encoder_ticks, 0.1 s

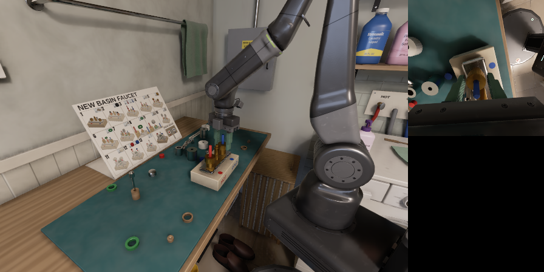R joints -28 22 109 0 50 -76, 405 108 107, 0 0 -100, -97 -24 0, 43. Torso joints 485. Base. Camera -89 521 441, 76 -50 -42, -55 -83 0
1734,2298,3283,2050,2611,1179,43,485,0,0,2048

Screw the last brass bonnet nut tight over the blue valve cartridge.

1733,2298,3285,2046,2609,871,43,485,0,0,2048
